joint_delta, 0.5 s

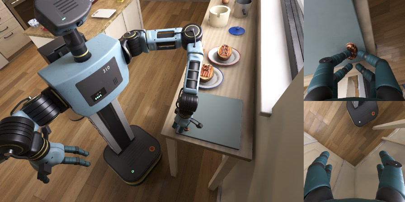R joints 123 90 -88 139 118 -112 -6, 275 -300 268, 0 0 -100, 48 88 0, 112, tips 19 -66 131, 19 66 131, -19 66 131, -19 -66 131. L joints 96 42 -114 107 -84 73 -28, 410 156 29, -14 0 -99, 0 -100 0, 12, tips 19 14 130, 19 -14 130, -19 -11 130, -19 10 130. Torso joints 715. Base. Camera 647 -202 788, -48 40 -78, 75 65 -12

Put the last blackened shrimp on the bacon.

R501501500501501500500500t500500500i500500500m500500500r500500500 L517508512511517521500488t500497500i500502499m500501500r500499500 B500500500
